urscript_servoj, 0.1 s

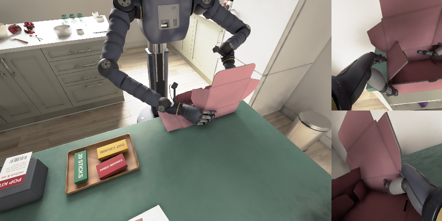R joints 50 31 -82 74 48 18 75, 609 12 911, 7 95 -31, 95 2 30, 0, tips 20 52 117, 22 64 127, 5 58 126, -12 53 122, -28 54 109. L joints 33 56 -57 125 11 -55 94, 514 164 931, 29 -41 -86, -95 -23 -21, 96, tips 16 11 123, 21 -101 125, 4 -107 125, -12 -107 122, -28 -104 102. Torso joints 735. Base. Camera 1011 -368 1419, -67 26 -70, 36 93 0
servoj([0.8694, 0.5394, -1.4388, 1.3003, 0.8408, 0.3173, 1.3146]) # right
rq_move(255) # right
set_thumb([0.020, 0.052, 0.117]) # right
set_index([0.022, 0.064, 0.127]) # right
set_middle([0.005, 0.058, 0.126]) # right
set_ring([-0.012, 0.053, 0.122]) # right
set_little([-0.028, 0.054, 0.109]) # right
servoj([0.5695, 0.9843, -1.0027, 2.1761, 0.1880, -0.9664, 1.6376]) # left
rq_move(0) # left
set_thumb([0.016, 0.011, 0.123]) # left
set_index([0.021, -0.101, 0.125]) # left
set_middle([0.004, -0.107, 0.125]) # left
set_ring([-0.012, -0.107, 0.122]) # left
set_little([-0.028, -0.104, 0.102]) # left
set_torso([0.735])
set_base([0.000, 0.000, 0.0000])

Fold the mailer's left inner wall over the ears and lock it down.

servoj([0.8734, 0.5270, -1.4536, 1.2854, 0.8369, 0.3173, 1.3225]) # right
set_thumb([0.013, 0.068, 0.107]) # right
set_index([0.021, 0.041, 0.119]) # right
set_middle([0.005, 0.052, 0.123]) # right
set_ring([-0.012, 0.051, 0.122]) # right
servoj([0.6020, 0.9689, -1.0127, 2.1632, 0.2220, -0.9489, 1.5877]) # left
rq_move(30) # left
set_thumb([0.015, 0.007, 0.124]) # left
set_index([0.026, -0.091, 0.127]) # left
set_middle([0.004, -0.106, 0.125]) # left
set_base([0.000, 0.000, -0.0004])
